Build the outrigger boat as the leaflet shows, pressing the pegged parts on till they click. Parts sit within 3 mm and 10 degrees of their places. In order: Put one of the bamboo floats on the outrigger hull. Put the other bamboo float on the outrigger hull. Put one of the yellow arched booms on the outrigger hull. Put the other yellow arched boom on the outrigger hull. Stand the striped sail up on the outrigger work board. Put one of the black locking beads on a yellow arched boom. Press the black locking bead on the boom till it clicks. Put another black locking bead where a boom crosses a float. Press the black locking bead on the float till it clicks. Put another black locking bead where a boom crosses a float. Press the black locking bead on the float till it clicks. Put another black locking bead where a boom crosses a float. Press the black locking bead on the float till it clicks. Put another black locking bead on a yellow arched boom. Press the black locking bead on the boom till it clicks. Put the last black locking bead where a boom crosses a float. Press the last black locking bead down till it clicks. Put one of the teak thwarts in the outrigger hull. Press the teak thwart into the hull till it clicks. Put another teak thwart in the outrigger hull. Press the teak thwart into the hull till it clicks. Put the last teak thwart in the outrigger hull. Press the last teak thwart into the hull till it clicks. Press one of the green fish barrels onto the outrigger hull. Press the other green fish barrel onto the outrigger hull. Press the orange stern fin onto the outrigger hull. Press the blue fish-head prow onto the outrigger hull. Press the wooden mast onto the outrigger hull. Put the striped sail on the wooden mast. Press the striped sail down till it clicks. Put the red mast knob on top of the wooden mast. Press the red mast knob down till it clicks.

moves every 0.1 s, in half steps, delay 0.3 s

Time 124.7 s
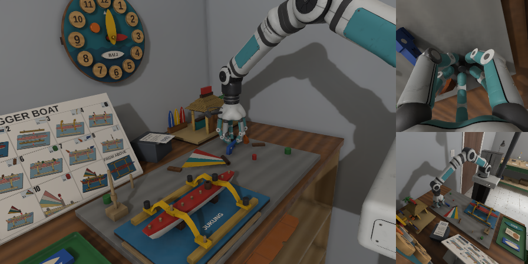C520 R528599494499600500558500581030t500477646i522493647m513519647r486518646l478493647e572485417

Rt500505500i496501500m497496500r503496500l505502500
Rt500505500i496501500m497496500r503496500l505502500
Rt500505500i495502500m497496500r503496500l506502500
Rt500505500i495502500m497495500r503496500l506502500
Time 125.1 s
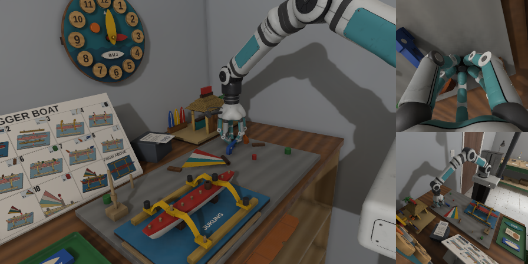C520 R528599494499600500558500581021t500482647i517495646m511515647r489516646l482494647e572485417

Rt500500499i499500500m500499500r500499500
Rt500503498i495502497m497495497r503496497l506502497
Rt500507496i491503494m494491493r506492494l510503493
Rt500509495i487504492m492489491r508489492l513504491
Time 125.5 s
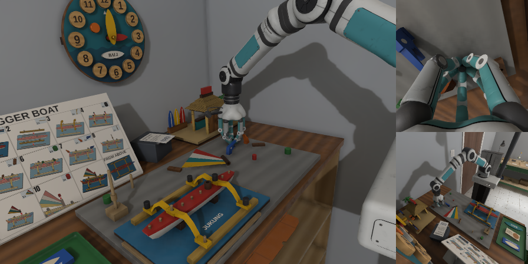C520 R528599494499600500558500581013t500487647i513496647m508512648r491512647l487496648e572485417

R502496499m492490492r507490493
R502486499i489504493
R502472499r506490494
R502450499
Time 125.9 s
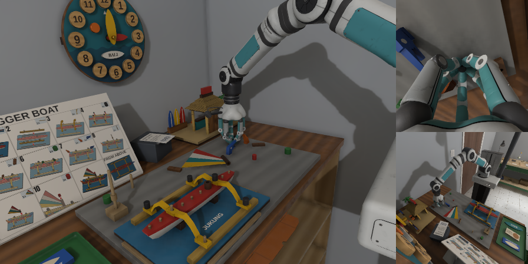C520 R528599494499600500558500581010t500487646i512496646m508511646r493511646l488496647e572485417

R502430499
R500410497
R498398491m494490494
R488410464
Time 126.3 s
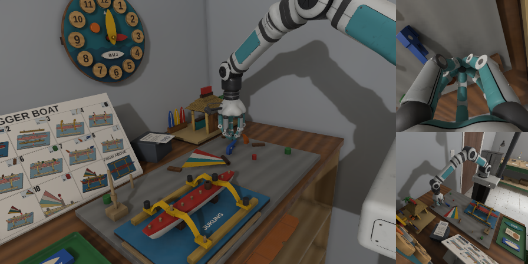C520 R528594494499600500558500581010t500488646i512496646m507511646r493511646l488496647e573483415

R478434434
R468464411
R464488399
R462498396
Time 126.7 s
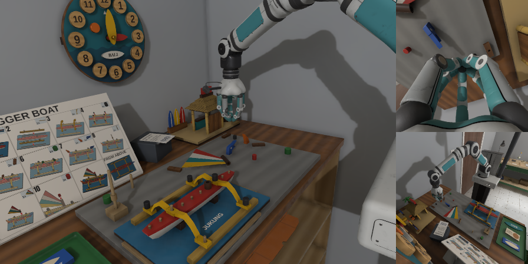C520 R527574491499600500558500581010t500488646i512496646m508511646r493511646l488496647e575473409

R463498398
R464498397
R464498397
R463498398
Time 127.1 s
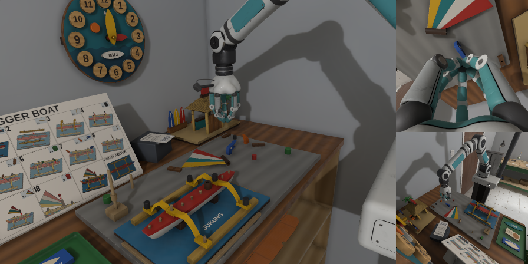C520 R519570470499600500558500581010t500488646i512496646m508511646r493511646l488496647e575463396

R463498398
R464498397
R464498397
R463498398
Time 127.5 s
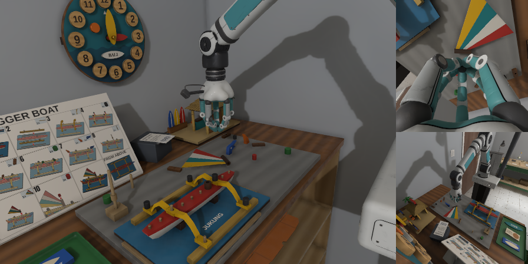C520 R510569447500600500558500581010t500488646i512496646m508511646r493511646l488496647e574457385

R464498399
R464498399
R466498398
R464498399
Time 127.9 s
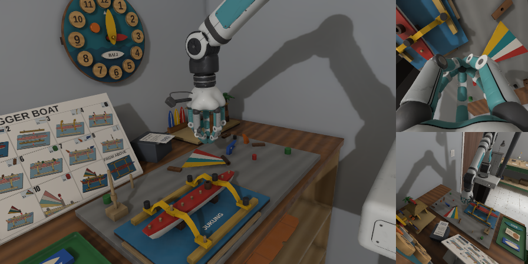C520 R502570424500600500558500581010t500488646i512496646m508511646r493511646l488496647e574453375

R466498398
R464498397
R464498399
R464500402
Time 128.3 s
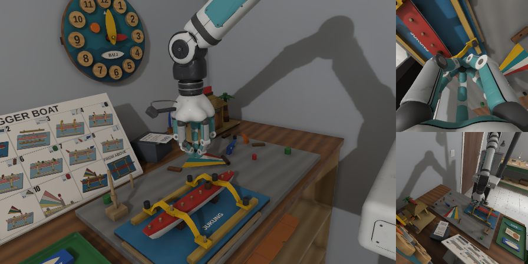C520 R493569402500600500558500581010t500488646i512496646m508511646r493511646l488496647e572452367

R468504409
R478512431t500507496m494489493r505490493
R487518460
R497514482
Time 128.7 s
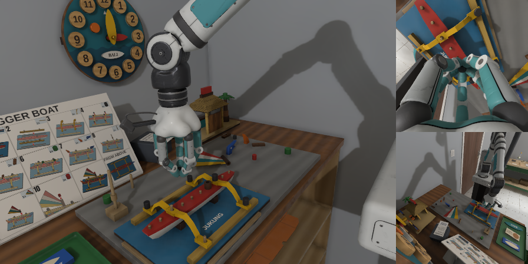C520 R484570380500600500558500581010t500488646i512496646m508511646r493511646l488496647e569452360

hold
R503496500
hold
hold
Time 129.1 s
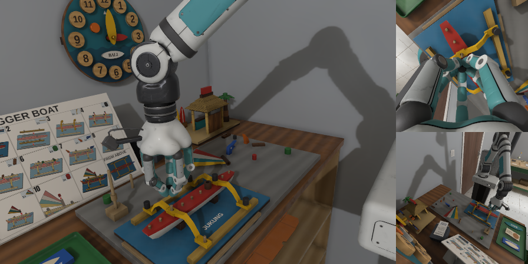C520 R481573369500600500558500581010t500487646i512496646m508511646r492511646l488496647e565454357

hold
Rm494490494r505491495l512505492
R504498502
hold
hold
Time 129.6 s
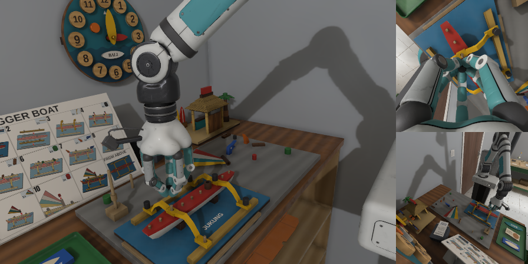C520 R481573369500600500558500581010t500487646i512496646m508511646r492511645l488496647e565454357

hold
R503508500
R502516499
R502520499
R503522500
